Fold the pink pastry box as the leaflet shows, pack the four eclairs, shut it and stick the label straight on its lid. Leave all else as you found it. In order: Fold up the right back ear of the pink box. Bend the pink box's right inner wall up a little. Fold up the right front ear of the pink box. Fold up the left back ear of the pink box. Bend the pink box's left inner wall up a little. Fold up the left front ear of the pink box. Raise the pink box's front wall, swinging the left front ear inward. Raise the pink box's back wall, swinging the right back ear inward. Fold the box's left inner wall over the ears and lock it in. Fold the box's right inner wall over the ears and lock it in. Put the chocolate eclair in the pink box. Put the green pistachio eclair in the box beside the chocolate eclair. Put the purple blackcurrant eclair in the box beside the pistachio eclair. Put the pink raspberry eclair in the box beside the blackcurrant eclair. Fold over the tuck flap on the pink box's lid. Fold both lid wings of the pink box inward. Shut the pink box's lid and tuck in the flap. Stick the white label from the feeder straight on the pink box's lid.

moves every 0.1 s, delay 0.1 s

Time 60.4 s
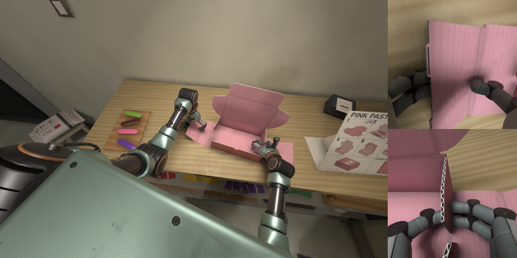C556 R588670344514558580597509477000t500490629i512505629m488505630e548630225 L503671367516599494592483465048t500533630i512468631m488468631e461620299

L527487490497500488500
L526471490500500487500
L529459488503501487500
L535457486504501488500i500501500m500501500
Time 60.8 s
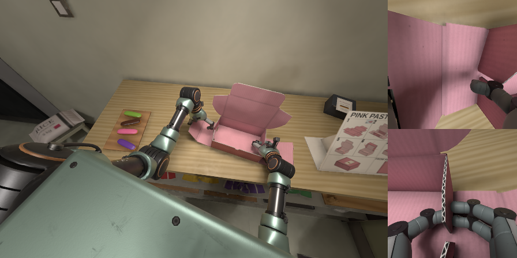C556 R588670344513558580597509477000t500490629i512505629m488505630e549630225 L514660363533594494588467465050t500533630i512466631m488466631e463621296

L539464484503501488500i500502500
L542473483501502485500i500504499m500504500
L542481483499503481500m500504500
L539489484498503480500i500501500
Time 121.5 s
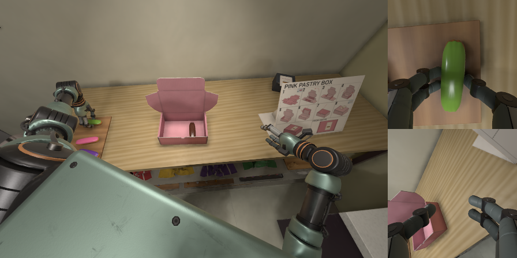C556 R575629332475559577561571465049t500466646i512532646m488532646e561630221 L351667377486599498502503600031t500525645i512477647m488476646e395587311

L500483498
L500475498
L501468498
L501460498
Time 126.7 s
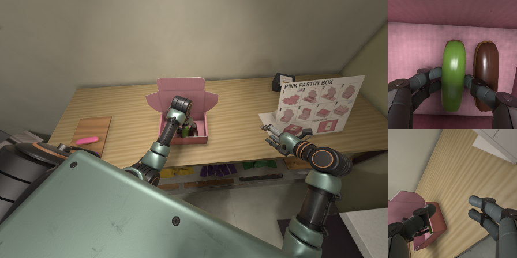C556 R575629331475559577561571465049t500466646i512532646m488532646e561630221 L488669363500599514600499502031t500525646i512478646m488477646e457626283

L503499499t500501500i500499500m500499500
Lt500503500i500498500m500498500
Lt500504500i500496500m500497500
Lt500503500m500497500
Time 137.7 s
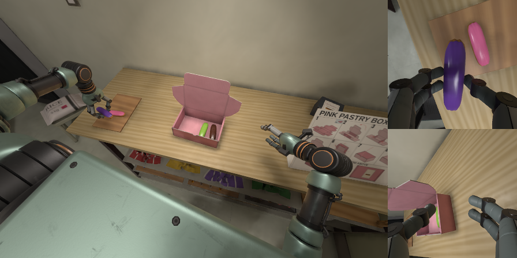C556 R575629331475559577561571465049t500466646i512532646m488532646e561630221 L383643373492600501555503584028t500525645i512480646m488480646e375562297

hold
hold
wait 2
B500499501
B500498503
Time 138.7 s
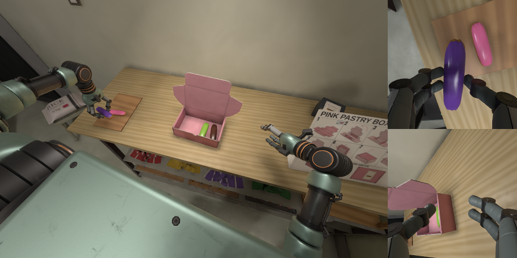C556 R575629331475559577561571465049t500466646i512532646m488532646e561630221 L383643373492600501555503584028t500525645i512480646m488480646e375561297

hold
L515499500500508499500
L531498501501515499500
L540498502501519499500
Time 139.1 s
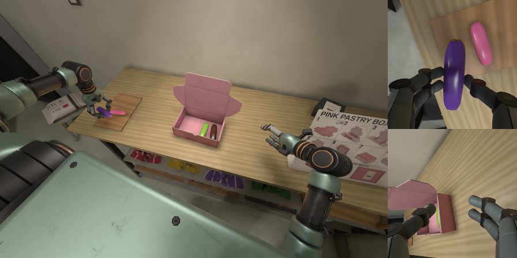C556 R575629331475559577561571465049t500466646i512532646m488532646e562630221 L387643374494600502561502579028t500524645i512480646m488480646e376567296

L540498502501519499500
L539499502501519499500
L537499502501519499500
L537499502501519499500
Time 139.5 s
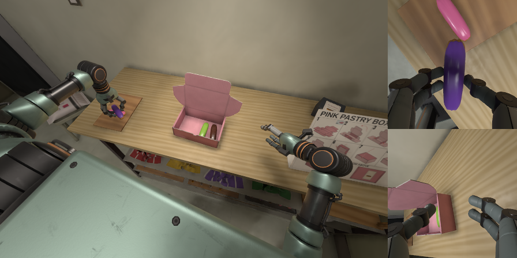C556 R575629331475559577561571465049t500466646i512532646m488532646e561630221 L403643375495600505580501560027t500524645i512480646m488480646e381581297

L539499503502519499500
L539498503502519499500
L538498502502519499500
L538499502502519500500
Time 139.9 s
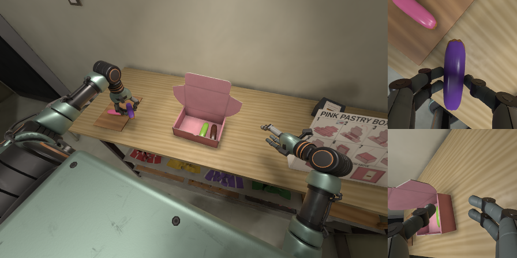C556 R575629331475559577561571465049t500466646i512532646m488532646e561630221 L419643377499600508593498536027t500524645i512480646m488480646e390593299

L538499503502518500500
L538499503502518500500
L538499503502519500500
L539499502502519500500
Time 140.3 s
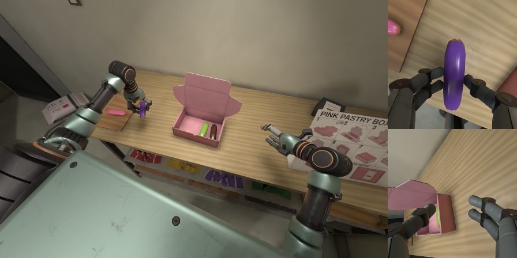C556 R575629331475559577561571465049t500466646i512532646m488532646e561630221 L435643379501599510600498509027t500524645i512480646m488480646e404604302

L539499502502519500500
L542499501503519501500
L545499499503518501500
L551500495503516500500
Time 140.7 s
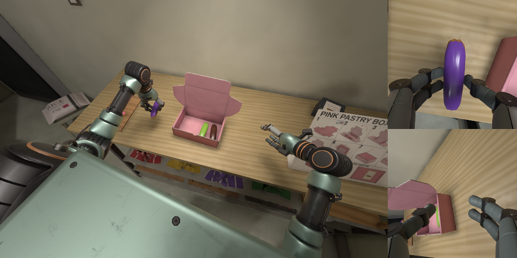C556 R575629331475559577561571465049t500466646i512532646m488532646e561630221 L452643380504599513598499481027t500524645i512480646m488480646e421613304

L553500491502512500500
L553501487501507500500
L552500484501504500500
L552501481
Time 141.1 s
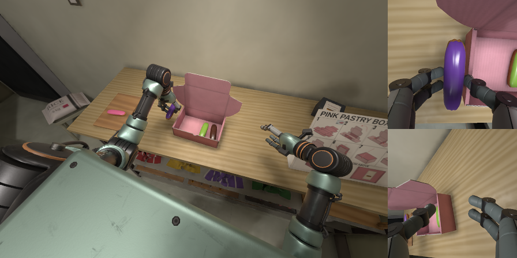C556 R575629331475559577561571465049t500466646i512532646m488532646e561630221 L473644376506599514594500467027t500524645i512480646m488480646e442619301

L552503480500500500500
L545513483499500501500
L537526487497500501500
L521539493496500501500
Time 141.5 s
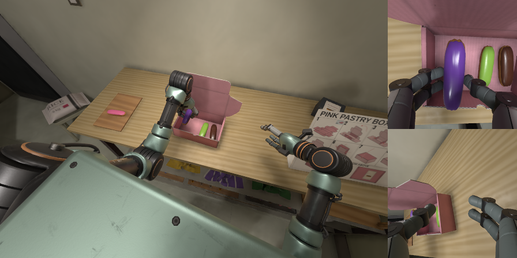C556 R574629331475559577561571465049t500466646i512532646m488532646e560630221 L493648369505599514594500466027t500524645i512480646m488480646e462621294

L508546498496500501500
L500543500497500501500
L499533500
L505517497
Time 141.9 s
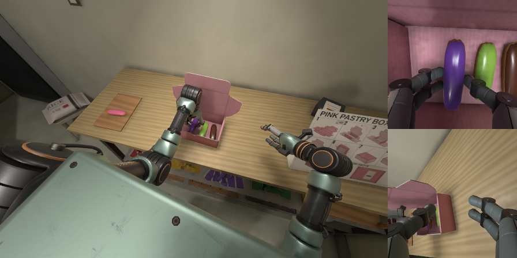C556 R575629331475559577561571465049t500466646i512532646m488532646e561630221 L497665368503600508594500466027t500524645i512480646m488480646e463622292

L511506494
L515500494
L514500494t500496499i500503499
L509499496t500499500i500501500m500501500
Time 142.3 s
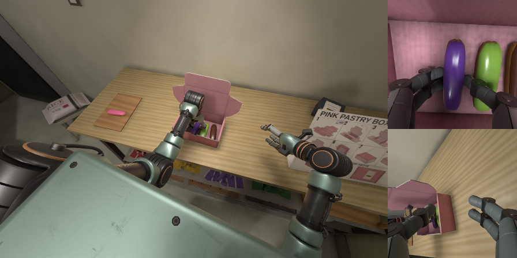C556 R575629331475559577561571465049t500466646i512532646m488532646e561630221 L502669367503600508594500466027t500524645i512480646m488480646e467622290

Lt500501500i500499500m500499500
L500499499t500502500i500498500m500498500
Lt500503500i500497500m500496500
Lt500504500i500496500m500495500
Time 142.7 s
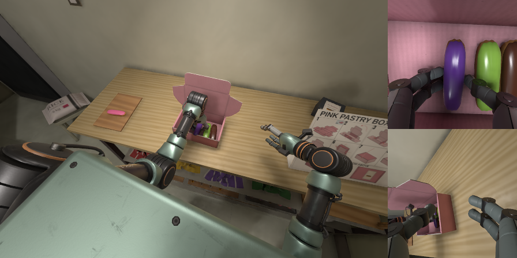C556 R575629331475559577561571465049t500466646i512532646m488532646e561630221 L504669366503600508594500466031t500527645i512478646m488478646e467622290

hold
hold
hold
Li500499500
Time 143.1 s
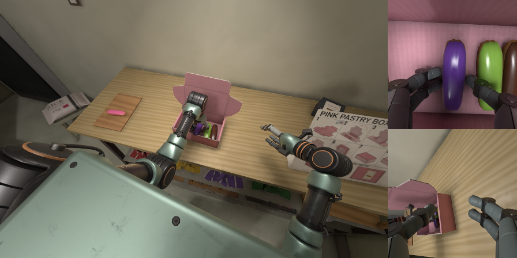C556 R575629331475559577561571465049t500466646i512532646m488532646e561630221 L504669366503600508594500466038t500530645i512475646m488474646e467622290

hold
hold
Lt500499500
hold
L499500500
L499500501
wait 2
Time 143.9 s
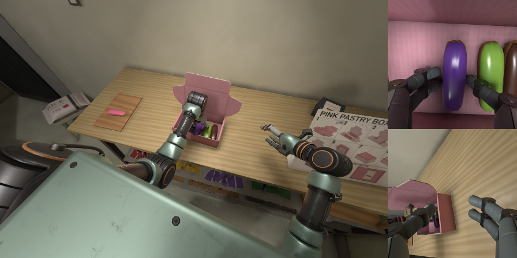C556 R575629331475559577561571465049t500466646i512532646m488532646e561630221 L503669366503600508594500466038t500529645i512474646m488474646e467621290

hold
L499483499
L499466498501500499500t500501500i500497500m500496501
L497452499504500498500
L491450500505500498500t500502500i500496500m500496500
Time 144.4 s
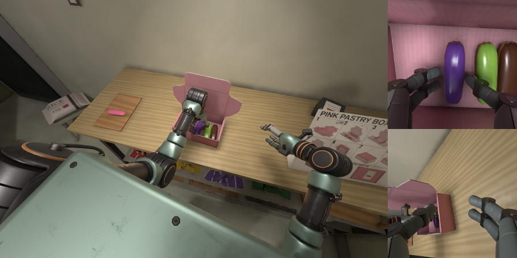C556 R575629331475559577561571465049t500466646i512532646m488532646e561630221 L503660366504599510594500466040t500530645i512473646m488473647e468621290

L475462506504500499500
L458478513
L447491518
L446495519t500501500i500499500m500499500
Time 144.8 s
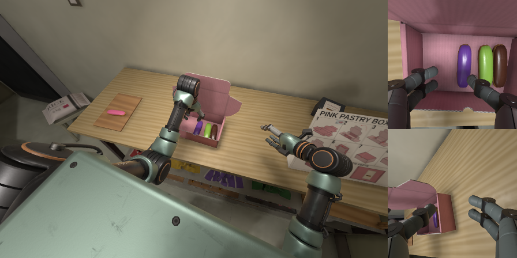C556 R574629331475559577561571465049t500466646i512532646m488532646e560630221 L491647370505599515594500466044t500531645i512470646m488470646e455621297

L445497519
L451496516500496499500
L468497510499477497500
L488498503498457494500t500501500i500499500m500499500
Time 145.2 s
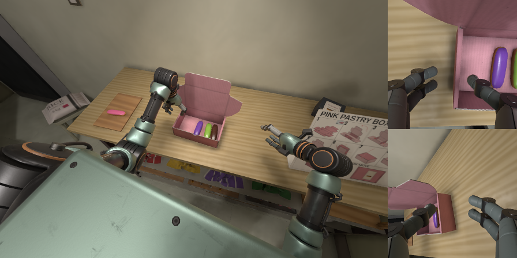C556 R575629331475559577561571465049t500466646i512532646m488532646e561630221 L470645378506599514596499471045t500532645i512469646m488469646e436618302

L500499499498447492500
L498499499498446493500
L479501503497460496500
L459502507497473499500
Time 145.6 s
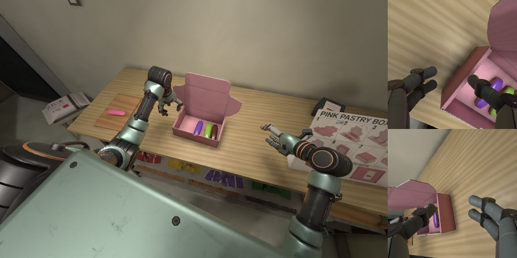C556 R574629331475559577561571465049t500466646i512532646m488532646e560630221 L468646378505599515591489541047t500532645i512469646m488469646e432617303

L448503510497482501500
L446503510497484501500
L448502509497484501500
L449501509498484502500
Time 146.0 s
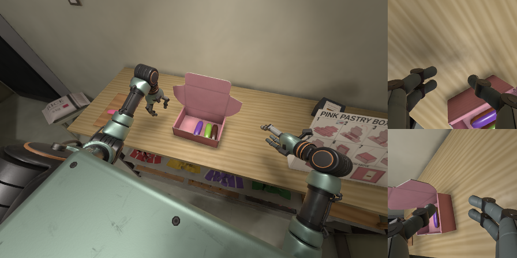C556 R575629331475559577561571465049t500466646i512532646m488532646e561630221 L447647382501599511576492564047t500533645i512469646m488469646e417610305

L448502509498484503500
L449502508498484502500
L449502509498484502500
L448502509498484503500
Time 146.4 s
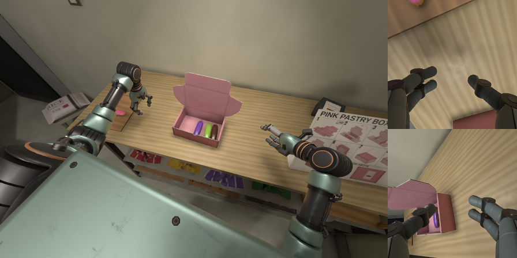C556 R575629331475559577561571465049t500466646i512532646m488532646e561630221 L425649387496600507559497581047t500533645i512469646m488469646e406602307

L448502509499484503500
L448501509499484503500
L448501509499484504500
L450502509499484504500
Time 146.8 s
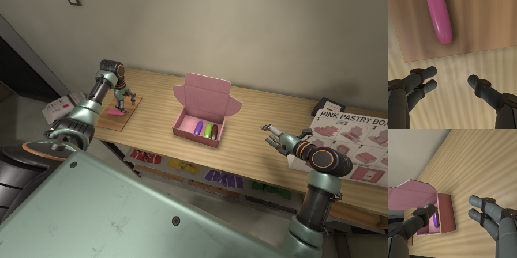C556 R575629331475559577561571465049t500466646i512532646m488532646e561630221 L403650391491600502538501592047t500533645i512469646m488469646e403596311

L449502509500484504500
L452502509500485504500
L470501504500491503500
L491499500
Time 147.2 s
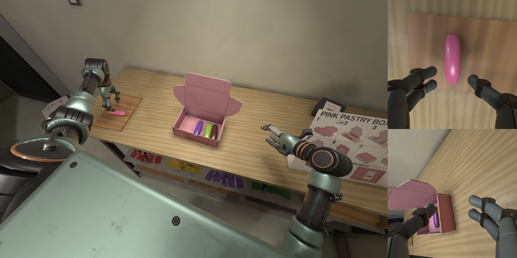C556 R575629331475559577561571465049t500466646i512532646m488532646e561630221 L382652395487599499517504598047t500533645i512469646m488469646e406589318

hold
hold
hold
L501499499
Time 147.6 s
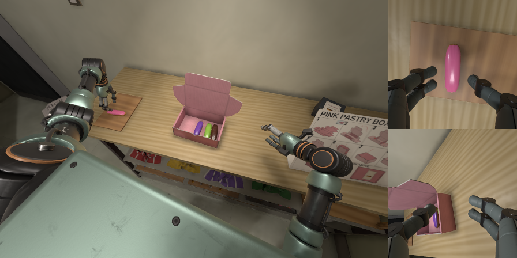C556 R575629331475559577561571465049t500466646i512532646m488532646e561630221 L381651395486599499517504599047t500533645i512469646m488469646e405589318

L501508499
L502522498501499500500
L503530498
L502526498
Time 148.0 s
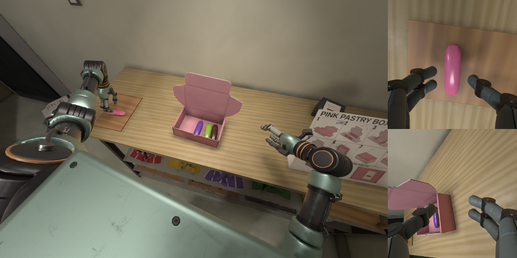C556 R575629331475559577561571465049t500466646i512532646m488532646e561630221 L382658395486599499516503599047t500533645i512469646m488469646e408590318

L501521498500500500500
L500517498
L501512498
L501505498
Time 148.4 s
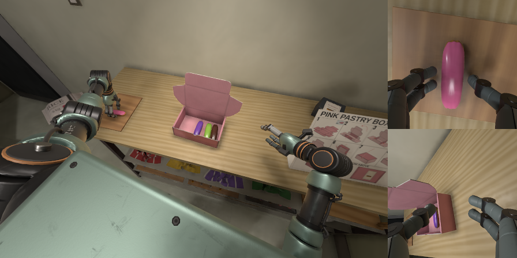C556 R575629331475559577561571465049t500466646i512532646m488532646e561630221 L382667395486599499516503599047t500532645i512469646m488469646e412590321

hold
hold
L501502498t500496500i500505500m500504500
hold
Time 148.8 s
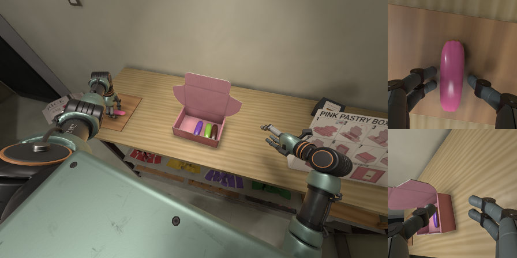C556 R575629332475559577561571465049t500466646i512532646m488532646e561630221 L382667396486599500516503599046t500532645i512469646m488469646e412589322

Lt500496500i500505500
Lt500496500i500505500m500504500
Lt500496500i500505500m500504500
Lt500496500i500505500m500504500
